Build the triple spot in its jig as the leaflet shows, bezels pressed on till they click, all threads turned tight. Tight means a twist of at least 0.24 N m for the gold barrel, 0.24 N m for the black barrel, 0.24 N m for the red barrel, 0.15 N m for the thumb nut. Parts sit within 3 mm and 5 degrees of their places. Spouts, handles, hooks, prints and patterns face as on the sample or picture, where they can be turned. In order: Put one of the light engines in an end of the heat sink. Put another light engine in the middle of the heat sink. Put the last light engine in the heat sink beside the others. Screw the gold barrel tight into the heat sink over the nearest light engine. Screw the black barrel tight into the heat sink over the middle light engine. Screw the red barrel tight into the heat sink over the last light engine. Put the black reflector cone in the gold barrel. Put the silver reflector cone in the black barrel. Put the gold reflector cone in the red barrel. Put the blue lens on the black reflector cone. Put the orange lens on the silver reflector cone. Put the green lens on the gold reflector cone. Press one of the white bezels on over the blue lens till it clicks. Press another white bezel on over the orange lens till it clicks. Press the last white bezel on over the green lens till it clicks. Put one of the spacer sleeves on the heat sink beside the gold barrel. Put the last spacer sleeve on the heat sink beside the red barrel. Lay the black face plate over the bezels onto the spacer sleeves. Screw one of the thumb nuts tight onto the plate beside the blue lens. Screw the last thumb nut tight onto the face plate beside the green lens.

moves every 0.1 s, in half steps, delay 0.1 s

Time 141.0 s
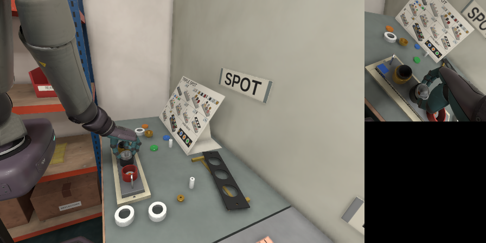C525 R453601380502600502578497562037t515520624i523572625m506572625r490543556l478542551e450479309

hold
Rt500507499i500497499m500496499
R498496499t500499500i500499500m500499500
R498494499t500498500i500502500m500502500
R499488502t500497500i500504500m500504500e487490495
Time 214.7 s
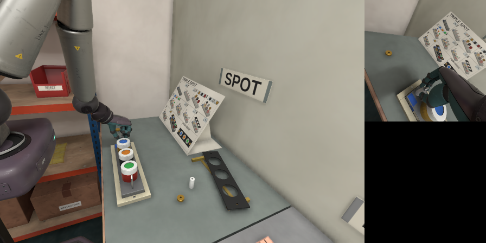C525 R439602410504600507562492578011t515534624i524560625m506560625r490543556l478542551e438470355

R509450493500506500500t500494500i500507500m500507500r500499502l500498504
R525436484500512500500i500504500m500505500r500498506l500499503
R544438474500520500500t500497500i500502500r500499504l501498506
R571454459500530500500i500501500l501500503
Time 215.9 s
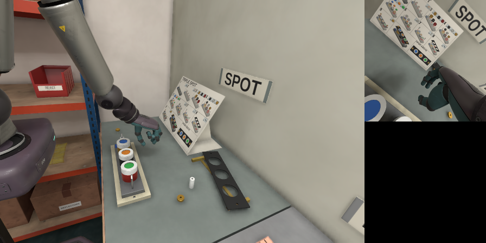C525 R477593386505600504587494550025t515527624i524567625m506567625r490541565l479540559e434464336

R614522421498522499500e552532464
R614522421498524499500
R611522423498524499500
R607522427500524500500
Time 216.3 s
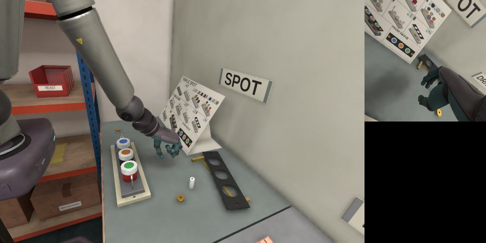C525 R497598373505600503592495538025t515527624i524567625m506567625r490540566l478539560e443469330

R597520432500522500500
R578514446500518500500
R556510461498512499500
R529504479
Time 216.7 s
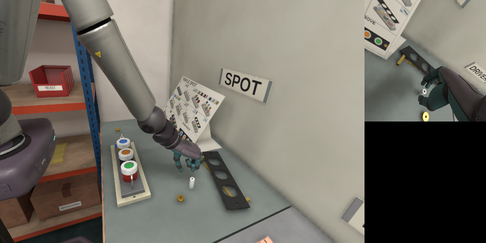C525 R513601362504600502596495526025t515527624i524567625m506567625r490540566l478539560e448474329

hold
R501498496
hold
hold
hold
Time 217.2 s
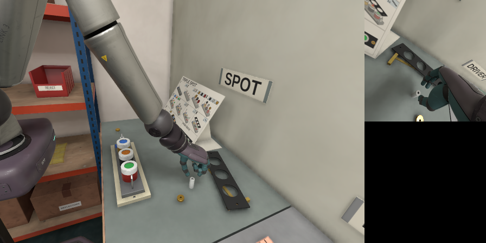C525 R516601360505600501597495525025t515527624i524567625m506567625r490540566l478539560e449475329

hold
R497514501
R497528501
R498540499
R499540497t500504500i500495500m500496500
R499530497
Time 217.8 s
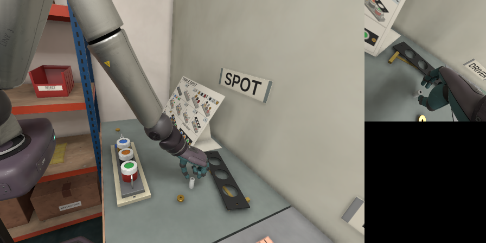C525 R516606360505600501597495525025t515527624i524567625m506567625r490540566l478539560e453478328

R498518499t500504500i500495500m500496500
Rt500504500i500495500m500496500
Rt500504500i500495500m500496500
Rt500504500i500495500m500496500
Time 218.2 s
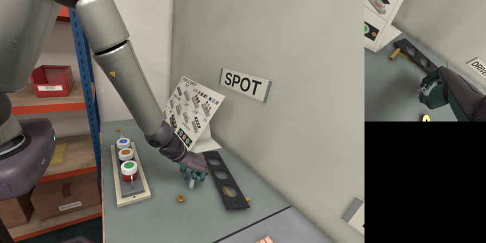C525 R516610360505600501597495525013t515532624i524560626m506561625r490540566l478539560e455480328

Rt500499500i499500500m500496500
Rm500496500
R498496499t501503499i499497499m501500500
R490484498t501509498i500494499m500500499r500500499l500500499
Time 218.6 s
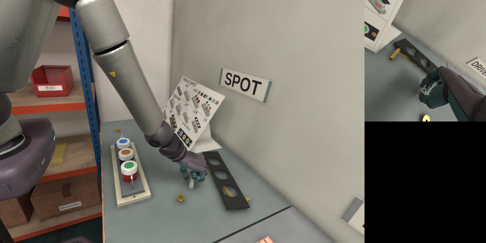C525 R516609360505600501597495525012t515531625i523560626m506557625r490540566l478539560e455480328

R476470495t501511497m500499498r500500497l501500497
R447456486i499494498m500497498
R422450481t501508498m500497499r500500497l501501497
R402446475r500500497l501501497
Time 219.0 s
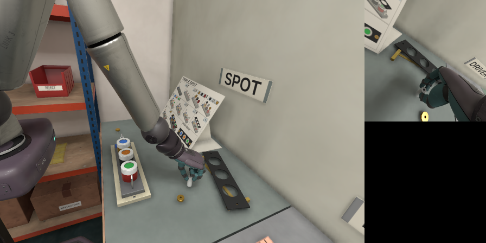C525 R511605359505600501597495525009t515534624i524559626m506558624r490540563l479539557e448474326

R394446474
R390448473t502510497i499494498r500500497l500500498
R390450473t502511497i499493498m500497499l500500498
R390450473t502512497m500496499r500501497l500500498
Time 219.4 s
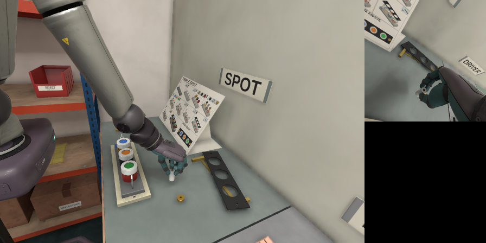C525 R493595355505600501597495524009t515534624i524558626m506558625r490540559l479540554e433464323

R392452476i498492497l500501498
R398460476m500496498
R408468478r500501499l500501499
R428478481
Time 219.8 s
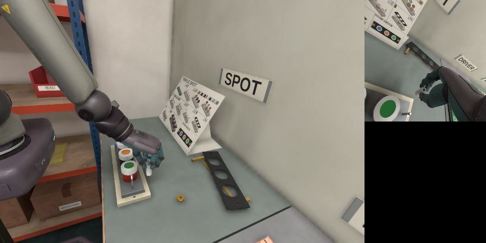C525 R475588351505600501597495524009t515534624i524558626m507557625r490541557l478541552e414456323

R449486487
R471494493t502512496r499501499l500501499
hold
hold
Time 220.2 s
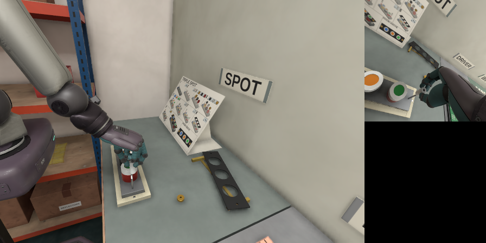C525 R467585349505600501597495525009t515534624i524558626m507557625r490542556l478542551e407454324

hold
hold
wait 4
R501502498502500501500
R500506496507500503500
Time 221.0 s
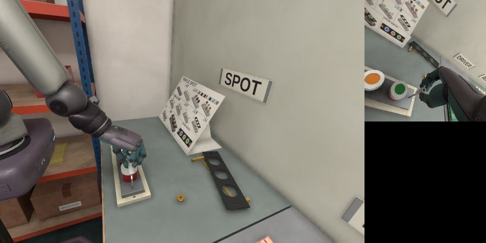C525 R467585349505600501597495525009t515534624i524558626m507557625r490542556l478542551e407454324

R500510494512500502500e521510461
R500512494e523510462
R501512496
R500512500
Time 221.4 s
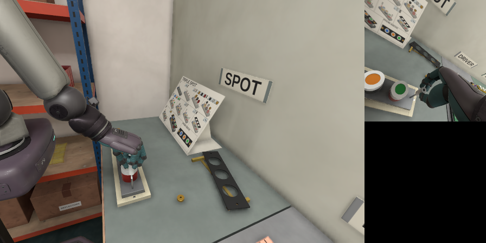C525 R467587348504600506597495524009t515534624i524558626m507557625r490542556l478542551e410456319

R500512500
R498512499
R498512499
R498512499
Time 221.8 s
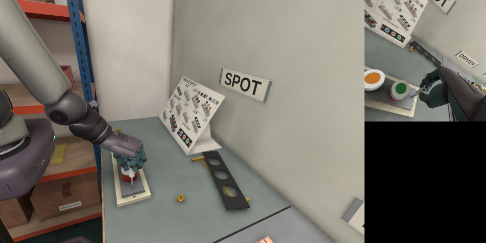C525 R467589348504600506597495524009t515534624i524558626m507557625r490542556l478542551e414457318

R500512500
R501510498
hold
R500502500t503512496i498491497m499497499r500501500
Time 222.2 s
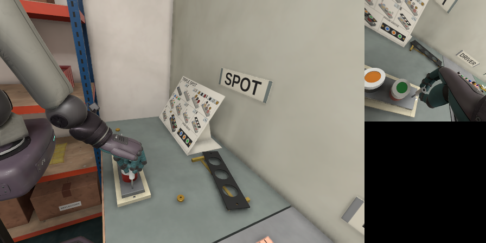C525 R467591348504600506597495524009t515534624i524558626m507557625r490542556l478542551e418458317

hold
R497500501
R496500499t502509497i498492497m500498499
Rt502507498m500499500
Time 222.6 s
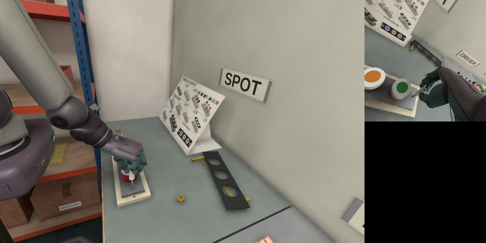C525 R467591349504600506597495524008t516535624i524559626m506557625r490543556l478542550e418458317

R499500497l500500501
R501500496t501508498i499493498
R501502496
R501506498
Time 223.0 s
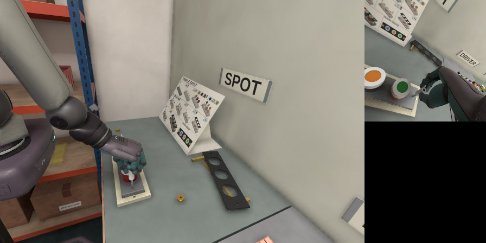C525 R467592348504600506597495524009t516534624i524558626m506557625r490543556l478542551e418458316

R500510500
hold
hold
R497500501
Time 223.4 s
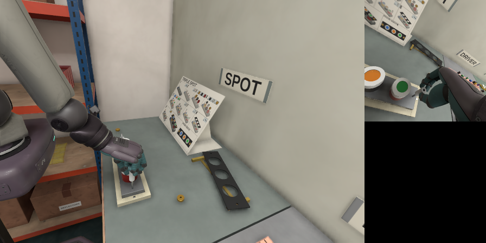C525 R467593348504600506597495524009t516534624i524558626m506557625r490543556l478542551e421459316

hold
hold
R498514499
R499528497
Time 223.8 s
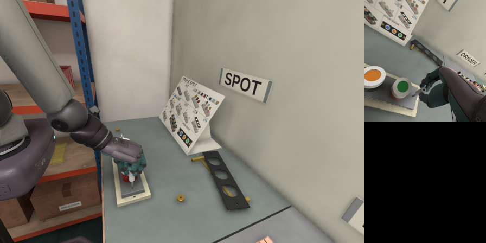C525 R467593348504600506597495524009t516534624i524558626m506557625r490543556l478542551e421460316

R499544497
R501546498
R500538500
R500526500
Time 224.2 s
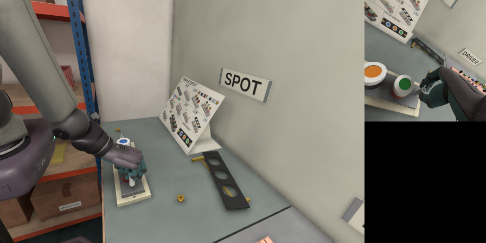C525 R467599348504600506597495524009t516534624i524558626m506557625r490543556l478542551e431465313

hold
hold
R498500499
hold
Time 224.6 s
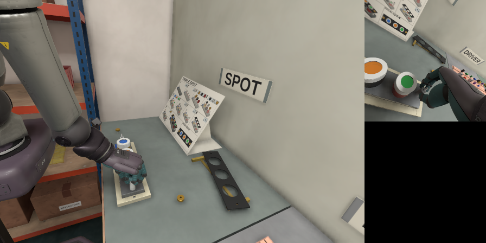C525 R467602348504600506597495524009t515534624i524558626m506557625r490543556l478542551e436468312

hold
R498498499t500506498i498495498
R500496500t500502500i499498500m501500500
R500494500t500499500i500501500m500501500
R500488500t500497500i501503500m500503500
R500470500t500495500i500505500m499505500
R503450503t500493499i500508499m500508500r500498503l501498503
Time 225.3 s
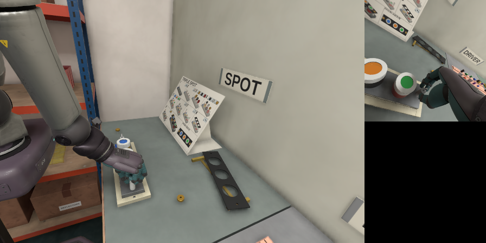C525 R467601348504600506597495524014t515531625i524560626m506559625r490543556l478542551e433466313

R511440511499502502500t500497499i499506499r500499503l500499503
R523444519497504501500t500498500i500504500m501505500r500498506l500499504
R551462530497504503500t500487500i500514500m500515500r500499504l500500503
R577480538497504501500t500475500i500525500m500526500l501500503
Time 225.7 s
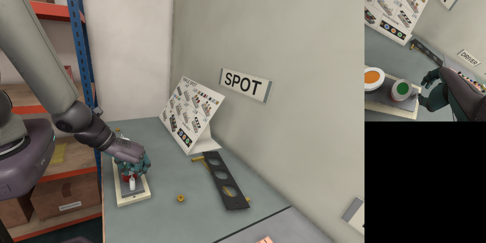C525 R469592350503600505597496523028t515525624i524568626m506567625r490541561l478540555e420459320

R604500542497504501500t500474500i500525500m500526500r500500502
R617512541497504501500r500500502
R627520538497504501500t500493500r500500502l500500501
R628522536r500500502
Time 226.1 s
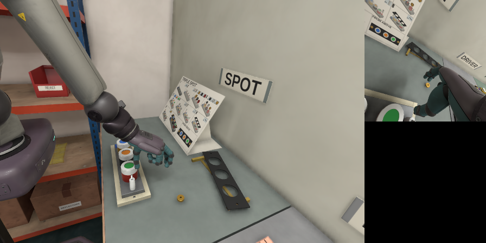C525 R487592357502600504598497521083t515498624i524595626m506596625r490541564l478541557e430462327

R628524534497504501500l500499501
R626524533
R626522535
R626522535498504499500l501499501
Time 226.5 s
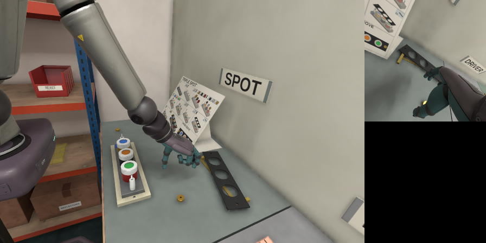C525 R509596364500600502598499519084t515497624i524596626m506596625r490541566l478540559e443470337

R626522535498504499500
R625524537497504501500
R618522534
R607520533498502499500
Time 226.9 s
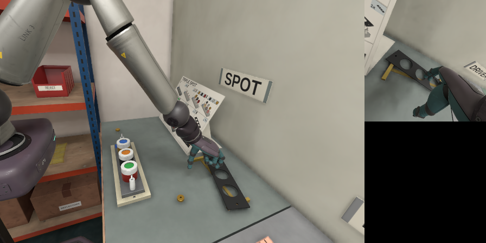C525 R531601370499600501599500517084t515497625i524596626m506596625r490541566l479539560e452481352

R583514523498504499500
R560510517
R533504508
hold
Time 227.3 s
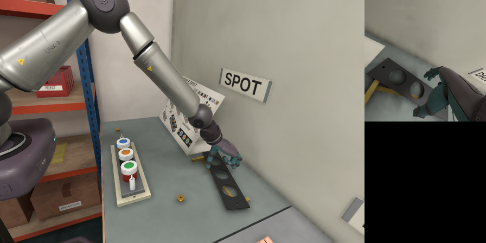C525 R545603374499600500599501516084t515497625i524596626m506596625r490541566l479539560e456490361

hold
hold
hold
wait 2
R496516499
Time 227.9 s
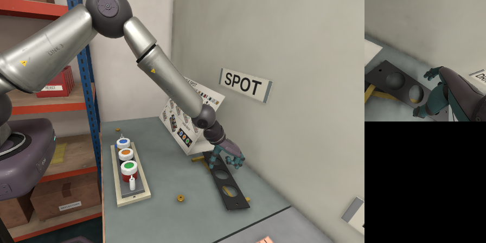C525 R546604374500600500599500515084t515497625i524596626m506596625r490541566l479539560e456490361

R496536499
R496552499
R499552497t500504500i500496500m500495500
R499538497
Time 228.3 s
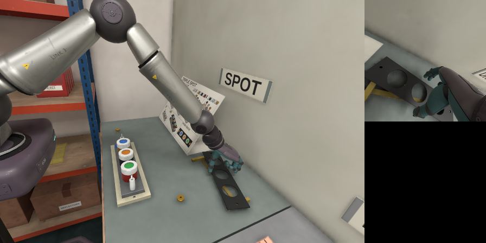C525 R546611374499600500599501515082t515498625i524595626m506595625r490541566l479539560e460494360

R499520497t500504500i500496500m500495500
R498506499t500504500i500496500m500495500
Rt500504500i500496500m500495500
Rt500499500i500496500m501500500
Rt500510500i499497500m500496499r500500499l500500499
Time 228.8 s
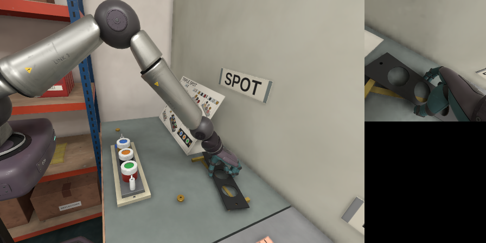C525 R546614374500600500599500515073t515502624i524590626m506589625r490541566l479539560e461496360

Rt501523500i499492500m500491499r500500497l501500497
R497498497t502532497i499488500m499486498
R490488492t502530498i499487500r500500497l501501497
R480476484500498500500t501530497i499485500m500484498r500500497
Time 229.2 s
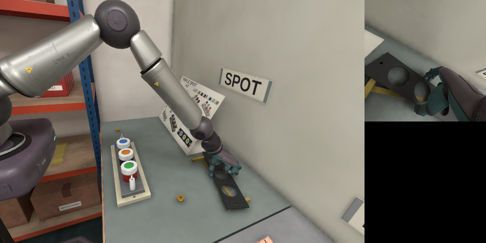C525 R546613374499600500599501515070t515504625i524589625m506589625r490540563l479539556e461495359

R461464472501494498500l500500498
R442460463500492500500r500500497l500500498
R421460459500490500500
R411462464500488500500r500501497l500501498
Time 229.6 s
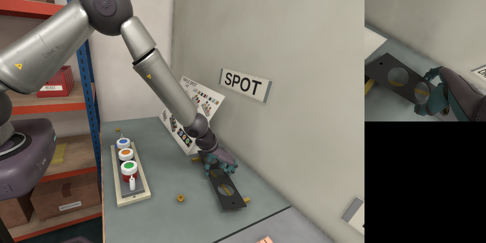C525 R537607369500600500598500519070t515504625i524589626m507589625r490540559l479540554e457486349

R403466474500488500500
R401468484500490500500
R399470496500490500500r500501498l500501498e455450451
R398470504500492500500e454454463
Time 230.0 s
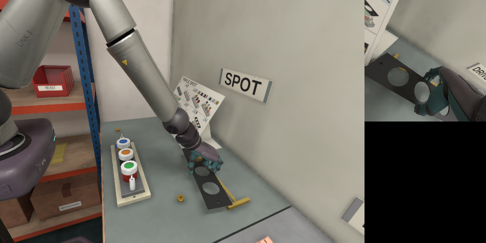C525 R521602366501600500597500525070t515504625i524589626m507589625r490541557l478541552e450476338

R399472513499492502500e452458475
R399472519501494503500r499501499e448460491
R399474523501494503500
R401474524500494500500
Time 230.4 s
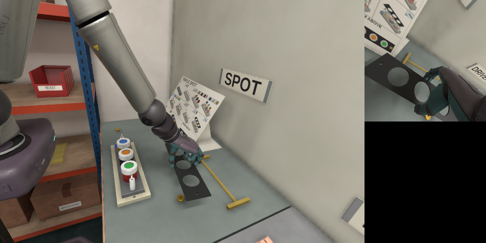C525 R504597368500600500596500529070t515504625i524589626m507589625r490542556l478542551e441469334

R401476524500492500500
R401476524500492500500
R400478522499492502500
R398480521499492502500
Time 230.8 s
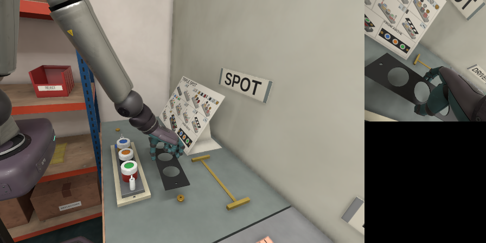C525 R487593373500600500594500534070t515504625i524589626m507589625r489542556l478542551e432463336

R397482518
R397486516502494501500
R399490517502492501500
R404496517
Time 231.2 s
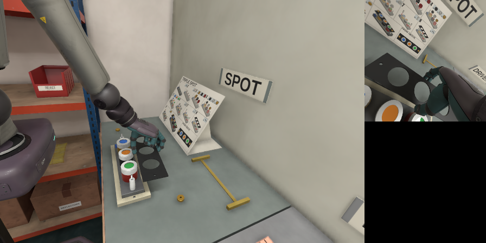C525 R469591376500600500593500537070t515504625i524589626m507589625r489542556l478542551e422458337

R415500515500494500500
R427504513499496502500
R443506508
R459506506
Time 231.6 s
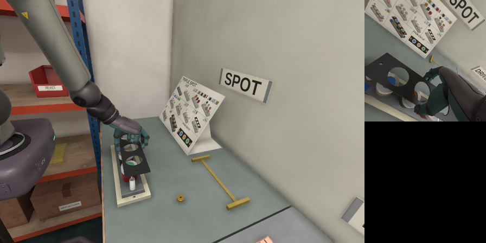C525 R456592379500600500592500540070t515504625i524589626m507589625r489542556l478542551e417457339

R478504502500498500500
R489502500
hold
hold
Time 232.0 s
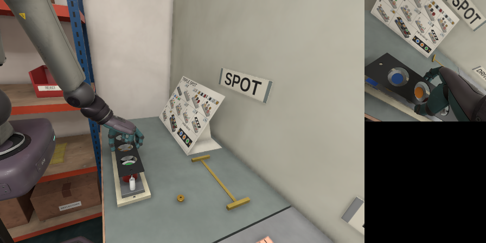C525 R453592379500600500591500541070t515504625i524589626m507589625r489542556l478542551e417457340

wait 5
R500506500501500503500
R500512500503500503500
R500514500
R499512497
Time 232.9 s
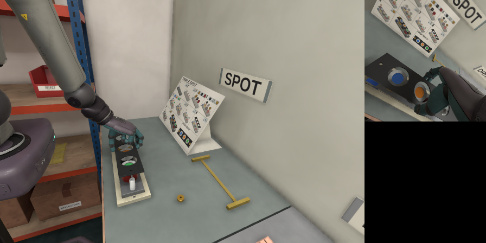C525 R453594379498600501591501541070t515504625i524589626m507589625r489542556l478542551e421458340

R499508497
R499508497
R499506497500498500500
R499506497
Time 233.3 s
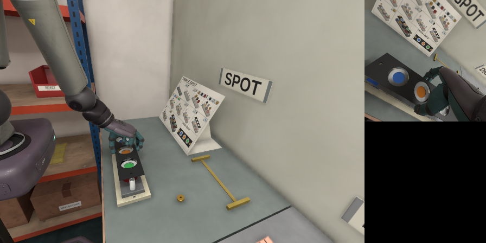C525 R453596379498600501591501541070t515504625i524589626m507589625r489542556l478542551e424459341

R499506497500500500500
R499506497500504500500e517508500
R498504499e517506500
R498504499500500500500e513506499
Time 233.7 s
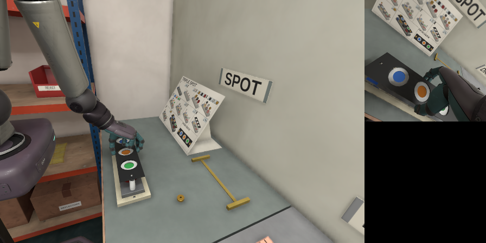C525 R453597379498600501592501540070t515504625i524589626m507589625r489542556l478542551e426461341

hold
hold
hold
R499502497
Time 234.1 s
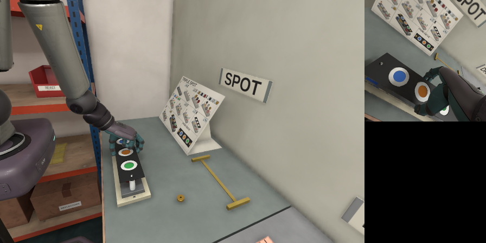C525 R453597379498600501591502541070t515504625i524589626m507589625r489542556l478542551e427461341

R499506497
R499508497
R499506497
R499506497
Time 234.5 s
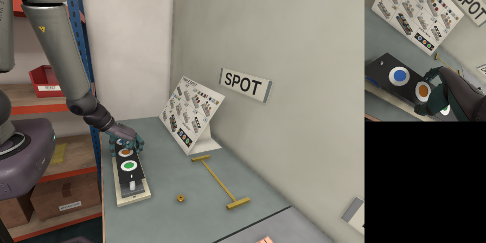C525 R453599379498600501591502541070t515504625i524589626m507589625r489542556l478542551e429462341

R498506499
hold
R498504499
hold
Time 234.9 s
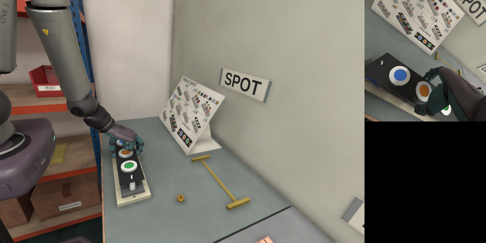C525 R453600379498600501591502541070t515504625i524589626m507589625r489542556l478542551e431463342

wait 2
Rt501523499i500489500m499488499
Rt500508500i500496500m500496500
Rt500499500i500501500m500501500
Rt500497500i500503500m500503500
Rt500496500i500505500m500505500
Rt500495500i500505500m500506500r500500503l500499504
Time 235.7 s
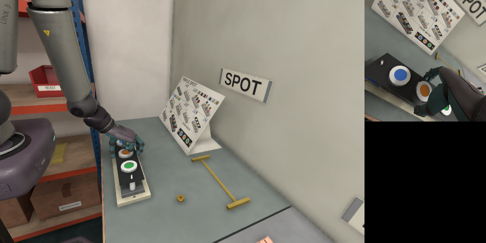C525 R453600379498600501591502541077t515500625i524593626m506593625r489542556l478542551e431463342

Rt500497500i500503500m500504500r500499503l500499503
Rm500501500r500498507l501498505
R501498498r500499504l500500503
R501494498l500500503
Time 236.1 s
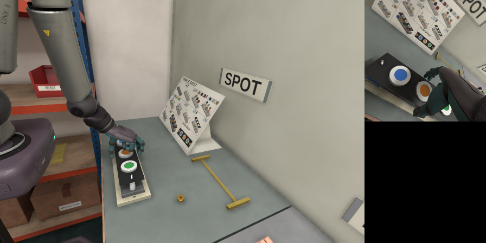C525 R453600379498600501591502541084t514497625i524596626m506596625r490541562l478540556e431463342

R498488499r500500502
R494478510500498500500l501500502
R487472523500494500500r500500502
R480470542501492498500r500500502
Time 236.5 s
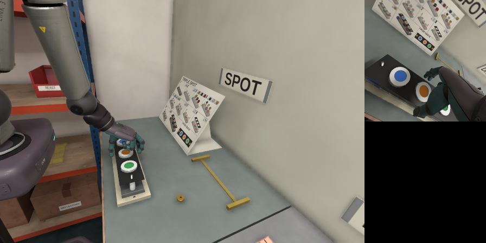C525 R453597381498600501591502542084t514497625i524596626m506596625r490541564l478540558e426461342

R472472556500490500500t501505500i500495500m500494500l501499501
R468478567500488500500t501511500i500489500m500488500
R468482571500486500500t500511500i500489500m500488500r500500501
R468488571500486500500t500510500i500489500m500488500
